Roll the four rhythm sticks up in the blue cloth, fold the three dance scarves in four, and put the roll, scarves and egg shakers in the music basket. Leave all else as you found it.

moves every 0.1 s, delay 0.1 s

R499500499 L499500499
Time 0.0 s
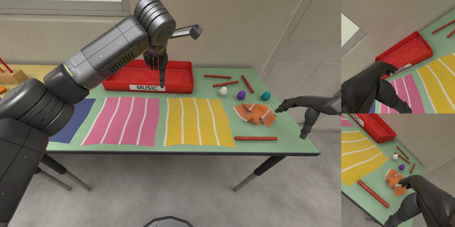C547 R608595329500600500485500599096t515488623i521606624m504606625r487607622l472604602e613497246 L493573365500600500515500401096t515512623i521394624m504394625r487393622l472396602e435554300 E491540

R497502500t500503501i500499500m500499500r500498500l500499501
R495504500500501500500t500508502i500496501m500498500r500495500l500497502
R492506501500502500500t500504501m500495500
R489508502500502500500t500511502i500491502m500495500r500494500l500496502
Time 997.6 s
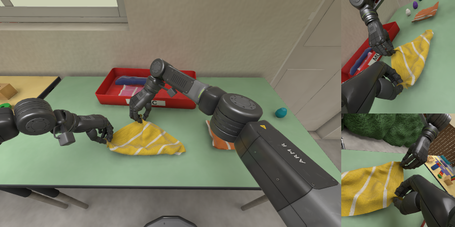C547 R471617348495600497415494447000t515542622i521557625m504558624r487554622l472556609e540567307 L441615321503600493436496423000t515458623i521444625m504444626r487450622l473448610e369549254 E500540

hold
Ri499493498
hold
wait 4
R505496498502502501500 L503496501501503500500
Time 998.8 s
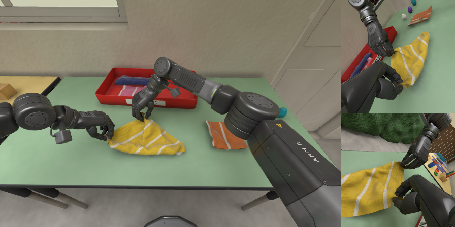C547 R475613348494600501412495454000t515542622i521557625m505557624r487553622l472555609e551567309 L442611323501600497428498431000t515458623i521444625m504444626r487450622l473448610e369548255 E500540

R519477492506510502500e545488499 L506480508505515503500
R519476492506511502500e542487497 L507477508506515503500
R519475492506511502500e538485496 L506476508506515503500
R518473492506510501500t501508497 L506474509506514502500
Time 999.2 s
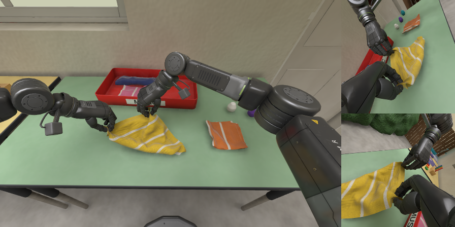C547 R482603345493599511406497467000t515542622i521557625m505557624r487553622l472555609e569563309 L444603327497600505415500447000t515458623i521444625m504444626r487450622l473448610e370545258 E500540

R518472492506509500500 L506474509507514502500
R518471491507509500500 L506472509507514503500
R518471491507508500500 L506471509507513503500
R517470491507508500500 L505469509507513503500e505488506
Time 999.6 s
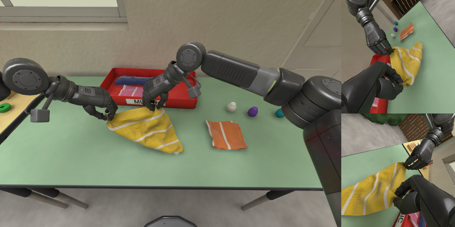C547 R489592342494597521402499479001t515542622i521558625m505558625r487553622l472555609e582555306 L446592331495599515407501464000t515458623i521444625m504443626r487450622l473448610e372542261 E500540

R516469492506509500500 L505469507507513502500
R514470492506508500500e518476490 L504469506507511502500
R512470493506507500500 L504471505507510502500
R511471494505506500500 L503471504507508502500
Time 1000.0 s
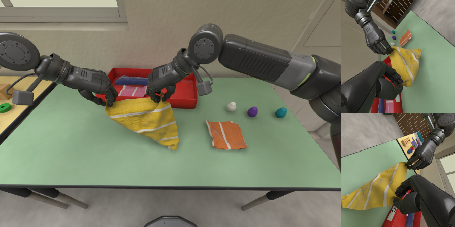C547 R494579340497595531400500490002t515542622i521559625m505560625r487553622l472555609e590547303 L448579335496597525402501481000t515458623i521444625m504442626r487450622l473448610e374538264 E500540

R511471495504506500500 L502471503506506501500
R510472496505505500500 L502472502506505501500
R508471496505504499500t501506498 L503472502506505501500
R507473496504504499500 L502473502506504501500e503489499
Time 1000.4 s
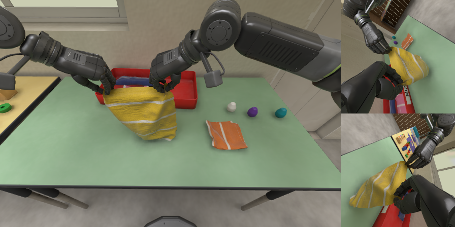C547 R498567338499593538400499498000t516543622i520558625m505559625r487553622l472555609e594540300 L450567336498594534400501491000t515458623i521444625m504443626r487450622l473448610e376536265 E500540

R505476497503504500500r500499500e502482494 L501476501506503501500
R504482497503504500500l500499500e502487495 L501481500505503501500
R503486498e500490497 L500486499503502501500
R502493499501501499500 L499493499502501500500
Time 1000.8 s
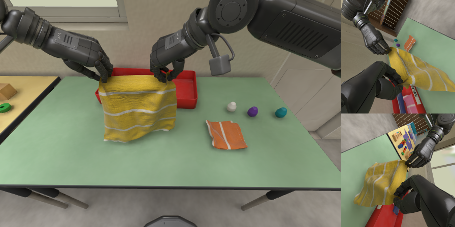C547 R499557337501591542400499503000t516544622i520558625m505559625r487553622l472555609e595533297 L451557337499591541400500497000t515458623i521443625m504442626r487450622l473448610e377531265 E500540

R502497500 L499498500501500500500
hold
hold
Rt501506498
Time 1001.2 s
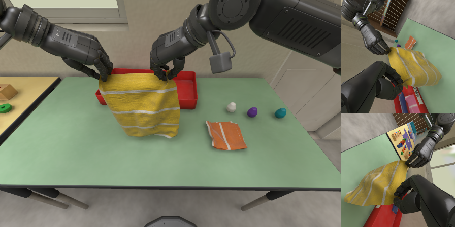C547 R499557337501591542400499503000t516544622i520558625m505559625r487552622l472554609e595532297 L451557338499591542400501497000t515458623i521443625m504442626r487450622l473448610e377531265 E500540

Rm500495499 L499501499
hold
Ri500492497
Rt501507497i500491497r500499500
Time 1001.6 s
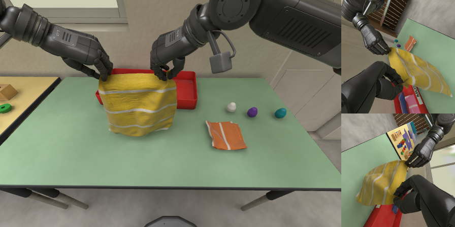C547 R499557337501591542400499503000t516544622i521558625m504559626r487552622l472554609e595532297 L451557338499591542400501497000t515458623i521443625m504442626r487450622l473448610e377531265 E500540

Rl500499500
hold
hold
hold
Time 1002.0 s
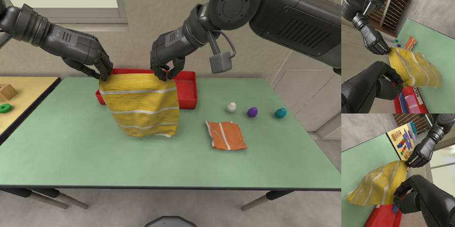C547 R500557337501591542400499503000t516544622i521558625m504559626r487552622l472554609e595532297 L451557337499591542400501497000t515458623i521443625m504442626r487450622l473448610e377531265 E500540

hold
hold
hold
hold
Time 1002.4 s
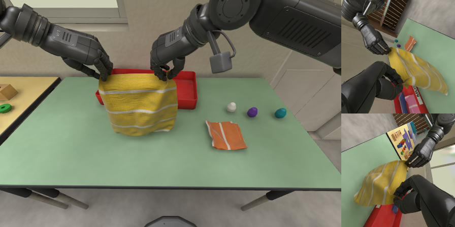C547 R500557337501591542400499503000t516544622i521558625m504559626r487552622l472553609e595532297 L451556337499591542400501497000t515458623i521443625m504442626r487450622l473448610e377531265 E500540

hold
hold
hold
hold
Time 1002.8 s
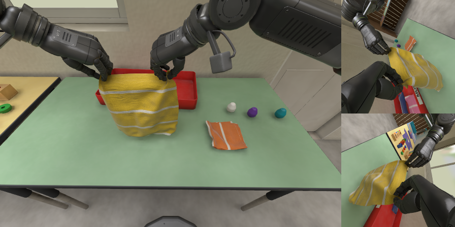C547 R500557337501591542400499503000t516544622i521558625m504559626r487552622l472553609e595532297 L451556337499591542400501497000t515458623i521443625m504442626r487450622l473448610e377531265 E500540

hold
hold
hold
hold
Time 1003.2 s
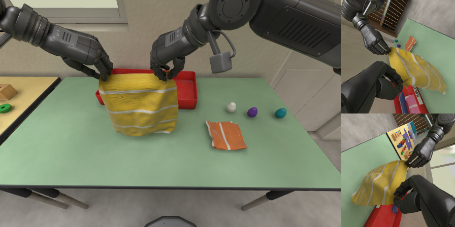C547 R500557337501591542400499503000t516544622i521558625m504559626r487552622l472553609e595532297 L451556337499591542400501497000t515458623i521443625m504442626r487450622l473448610e377531265 E500540

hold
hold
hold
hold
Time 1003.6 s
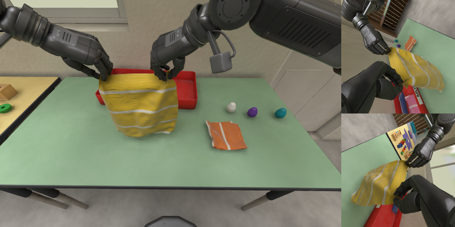C547 R500557337501591542400499503000t516544622i521558625m504559626r487552622l472553609e595532297 L451556337499591542400501497000t515458623i521443625m504442626r487450622l473448610e377531265 E500540

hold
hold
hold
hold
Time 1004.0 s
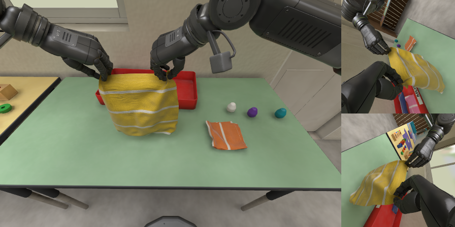C547 R500557337501591542400499503000t516544622i521558625m504559626r487552622l472553609e595532297 L451556337499591542400501497000t515458623i521443625m504442626r487450622l473448610e377531265 E500540

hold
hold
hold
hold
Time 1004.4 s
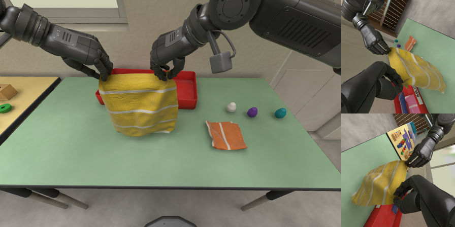C547 R500557337501591542400499503000t516544622i521558625m504559626r487552622l472553609e595532297 L451556337499591542400501497000t515458623i521443625m504442626r487450622l473448610e377531265 E500540

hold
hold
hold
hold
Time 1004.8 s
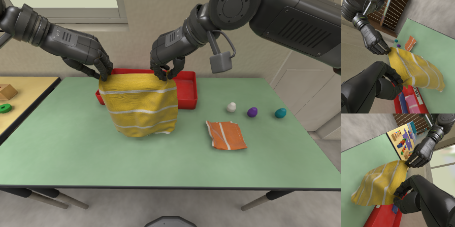C547 R500557337501591542400499503000t516544622i521558625m504559626r487552622l472553609e595532297 L451556337499591542400501497000t515458623i521443625m504442626r487450622l473448610e377531265 E500540

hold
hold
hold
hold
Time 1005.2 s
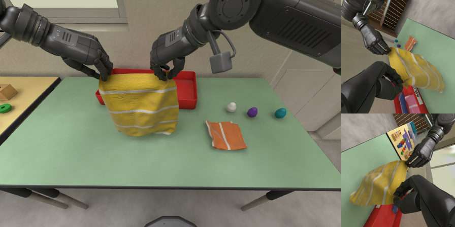C547 R500557337501591542400499503000t516544622i521558625m504559626r487552622l472553609e595532297 L451556337499591542400501497000t515458623i521443625m504442626r487450622l473448610e377531265 E500540

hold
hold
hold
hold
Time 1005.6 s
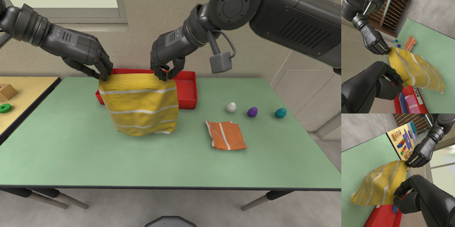C547 R500557337501591542400499503000t516544622i521558625m504559626r487552622l472553609e595532297 L451556337499591542400501497000t515458623i521443625m504442626r487450622l473448610e377531265 E500540

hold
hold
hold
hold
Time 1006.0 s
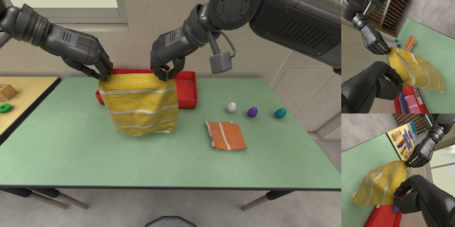C547 R500557337501591542400499503000t516544622i521558625m504559626r487552622l472553609e595532297 L451556337499591542400501497000t515458623i521443625m504442626r487450622l473448610e377531265 E500540

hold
R502501506500498499500 L501501502500496500500
R502500513500495499500 L503500504500494500500
R502499519500492500500 L505499506500491501500
R502499522500490500500 L506499506499490501500
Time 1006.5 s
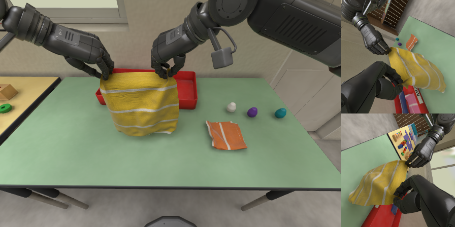C547 R500556342499590543400500498000t516544622i521558625m504558626r487552622l472553609e594534298 L452556339497591542400500491000t515458623i521444625m504443626r487450622l473448610e378530266 E500540

R502499524500489500500m500495498 L507498506500488500500
R502499525500488499500 L507499506500487500500
R501499524500488500500 L507499505500487500500
R501499523500488500500 L506499504500487500500
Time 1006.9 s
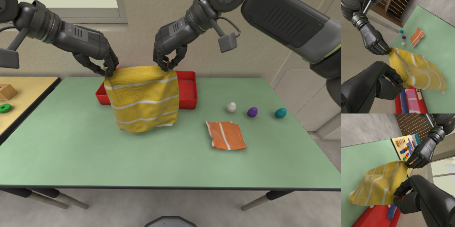C547 R500555351493591542401500484000t516543622i521558625m504558626r487552622l472553609e590537301 L454555341490591541403500476000t515458623i521444625m504443626r487450622l473448610e380527267 E500540

R501500521500488500500 L504500502500488500500
R500500519500488499500 L503500500500488501500
R498501519500488500500 L502500499500488501500
R495502518500489500500 L501501498500488500500
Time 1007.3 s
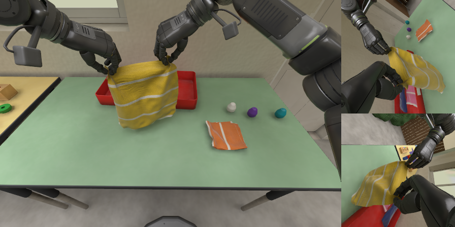C547 R499555360485591539406500465000t516543622i521558625m504558626r487552622l472553609e580540305 L455555342482591538409499458000t515458623i521444625m504443626r487450622l473448610e382523268 E500540

R492502518501489500500 L500503498500489500500
R489502518501489499500 L499503497501489500500
R488503516501489499500 L500503497500489500500
R488504514500489500500 L500503497500488500500
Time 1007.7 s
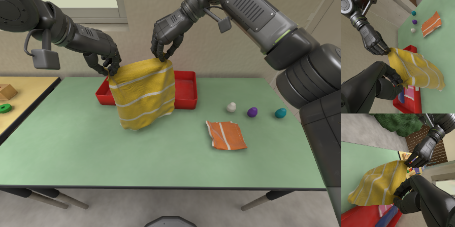C547 R496556367480591537412500453000t516543622i521558625m504558626r487552622l472553609e570540307 L455556342478591535416500446000t515458623i521444625m504443626r487450622l473448610e383521268 E500540

R491504510500489500500 L500504497500488501500e506490499
R494504507501490500500 L501505496500489501500
R498505503501493500500 L501506496500493500500
R500507500 L502507496500497500500
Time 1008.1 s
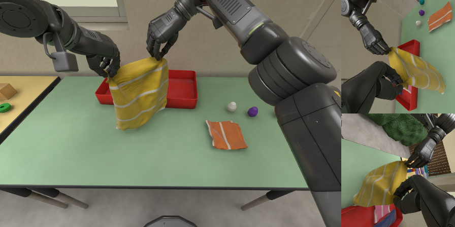C547 R492557370474591534421500439000t516543622i521558625m504558626r487552622l472553609e553537308 L455557340472591531426500433000t515458623i521444625m504443626r487450622l473448610e385517267 E500540

R502510497500499500500 L502509496500499500500
R504512497 L503511496
R505513496e516508502 L503514495
R505514495e518508502 L504515495
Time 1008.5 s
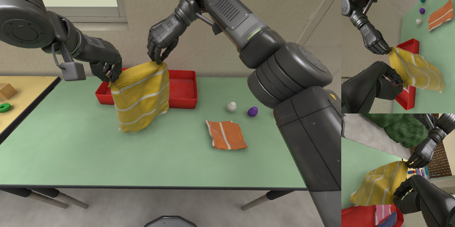C547 R492561370474591533421500438000t516543622i521558625m504558626r487552622l472553609e555540308 L456561340472591531426500433000t515458623i521444625m504443626r487450622l473448610e385518267 E500540

R506515493 L505515494
R506516493 L506515493
R508516490500500499500 L507515490
R510517488 L509517487
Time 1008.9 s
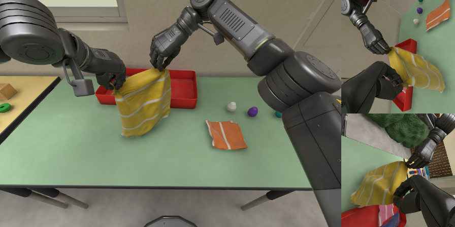C547 R494567367474591533421500438000t516543622i521558625m504558626r487552622l472553609e563544309 L458567337472591531426500433000t515458623i521444625m504443626r487450622l473448610e385519268 E500540

R512517486 L511518485e503499503
R514518484499500500500 L513518484e503498504
R515518483 L513517484499500499500e505498505
R515519483 L513519483
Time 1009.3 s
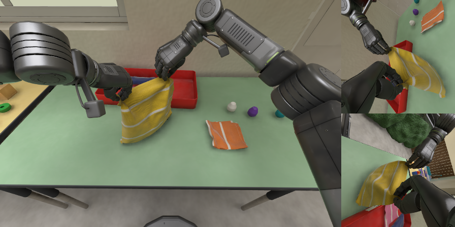C547 R499574362475591533421501438000t516543622i521558625m504558626r487552622l472553609e573550308 L462574332472591531426500433000t515458623i521444625m504443626r487450622l473448610e386520270 E500540

R514519483 L513519483
R513519484499500500500 L513519483
R513519485499500499500 L512518484499500500500
R512518486498500499500e518508493 L512518485499500499500
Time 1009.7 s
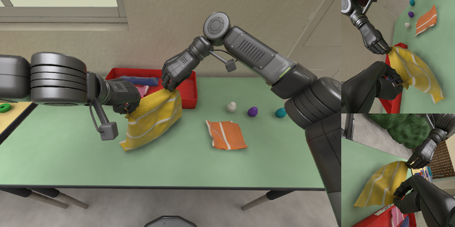C547 R504581356475591532421500438000t516543622i521558625m504558626r487552622l472553609e583556306 L467581326473592530426500433000t515458623i521444625m504443626r487450622l473448610e388520273 E500540

R512518486498500499500 L511518486498500498500
R512518486498501498500 L511518485
R512519485 L511519485498500499500
R512518485498500499500 L511518485499500499500
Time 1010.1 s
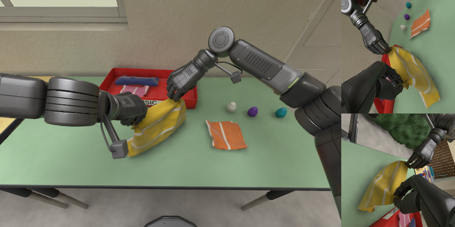C547 R508589350477592530421501439000t516543622i521558625m504558626r487552622l472553609e590559303 L472589320475593528426500433000t515458623i521444625m504443626r487450622l473448610e391521278 E500540

R512518486498500499500 L511518486498500498500
R511518486498500498500 L511517486e511503512
R511517487498500498500 L510517486498500499500
R511516487498500499500 L510516486498500499500
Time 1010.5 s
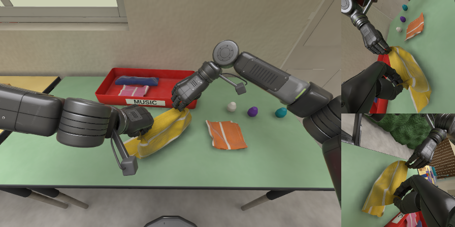C547 R513596345479594528421501438000t516543622i521558625m504558626r487552622l472553609e596563300 L477596315476594526426500433000t515458623i521444625m504443626r487450622l473448610e395523283 E500540

R511515488498500499500 L510515488498499498500
R510515488498500498500e510502493 L509515488498500498500
R510515488498500498500 L509514488498500498500
R509513489498500498500 L508514488
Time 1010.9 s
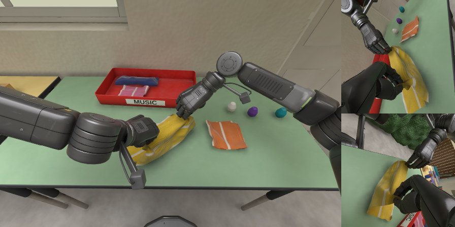C547 R518603339481595525421500438000t516543622i521558625m504558626r487552622l472553609e602566296 L481603309479595522426500433000t515458623i521444625m504443626r487450622l473448610e400527289 E500540

R508512490498500498500 L508513489498500498500
R508511491498500498500 L507511490
R506509492498500499500 L505508492499500499500
R504507494 L504507494499500499500
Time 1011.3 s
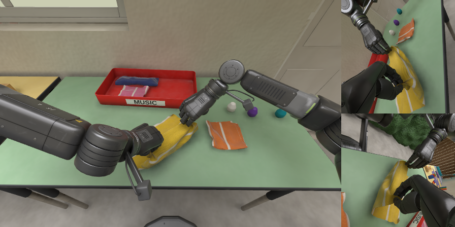C547 R521607336483596522421500438000t516543622i521558625m504558626r487552622l472553609e604568294 L484607306481596521426500433000t515458623i521444625m504443626r487450622l473448610e403530293 E500540

R503503497 L502504497
R501501499
hold
hold
R497501502500500498500 L497500501499500500500
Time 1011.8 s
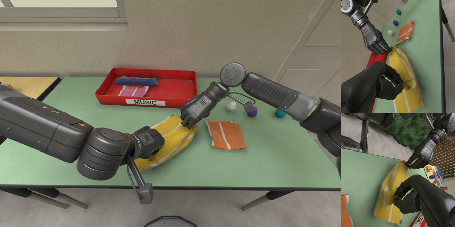C547 R521608335483596522421500438000t516543622i521558625m504558626r487552622l472553609e605568294 L485608305482596520426500433000t515458623i521444625m504443626r487450622l473448610e403531293 E500540

R493501504 L494500503498500501500
R489500506500500497500 L490501506498499501500
R487500508500500497500 L488501508497499501500
R486501510500500496500 L487502510497500501500e487495489
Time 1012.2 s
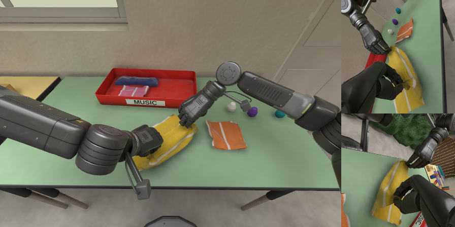C547 R519608336485596522421502438000t516543622i521558625m504558626r487552622l472553609e602568296 L483608306481596518426498433000t515458623i521444625m504443626r487450622l473448610e401531292 E500540

R485503512500500495500 L486502513496500501500e489497489
R485504514501501495500 L486504514496500501500e488500490
R484506515501501495500 L485506516495500501500
R485510516500500494500 L485510517494500501500
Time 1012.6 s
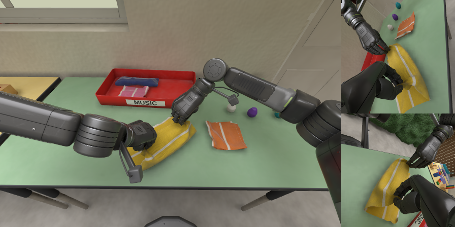C547 R513609342491597522421507439000t516543622i521558625m504558626r487552622l472553609e593566301 L477609312480597513426493433000t515458623i521444625m504443626r487450622l473448610e396531288 E500540

R485510517500500494500 L486511518494499501500
R486511516500501494500 L487512516495499501500
R487511515501501495500 L487512515495499501500
R488511514501500495500 L488512514495500501500
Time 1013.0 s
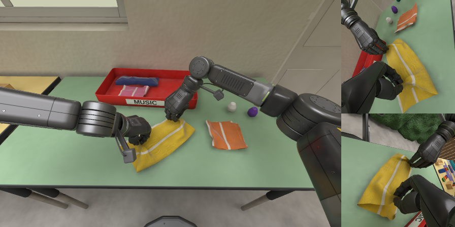C547 R507613348499598521422512439000t516543622i521558625m504558626r487552622l472553609e582566305 L472613318478597505427487433000t515458623i521444625m504443626r487450622l473448610e393532285 E500540

R489512513500500495500 L488512514495500501500
R490512512500501495500 L489512512495499501500
R491511511500501495500 L490512511495499500500e496513502
R492510510500501495500e475496504 L491511509495499500500e496514502
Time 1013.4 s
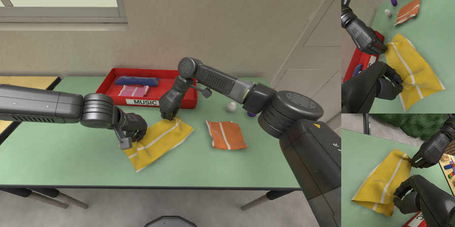C547 R502618354507598521422518440000t516543622i521558625m504558626r487552622l472553609e568566308 L467618324478597497427481434000t515458623i521444625m504443626r487450622l473448610e392535286 E500540

R493509509500501495500 L492510508496499501500
R494507507501500496500 L493509507496499501500
R496508505501500497500 L495509504
R498507504500501497500 L496507503497500501500
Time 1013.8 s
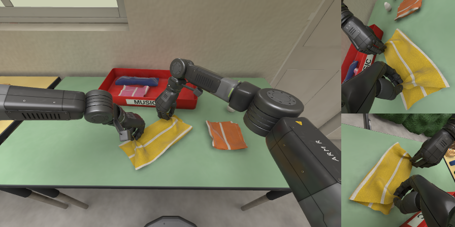C547 R499621357512597520423522440000t516543622i521558625m504558626r487552622l472553609e562565309 L464621328478597492428478434000t515458623i521444625m504442626r487450622l473448610e392538286 E500540

R499505503 L497504501
L499503500
hold
hold
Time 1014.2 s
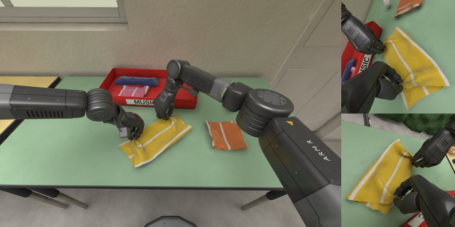C547 R498623359515597520423524440000t516543622i521558625m504558626r487552622l472553609e557565309 L463623329477597489428476435000t515458623i521444625m504442626r487450622l473448610e392539287 E500540

L499501498
hold
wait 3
R502500500 L500500498t501491497i499507498m500506498r500499500
R502499500t500506498m500496498 L500499498t501498499i499503499m500503498r500496500l500496500
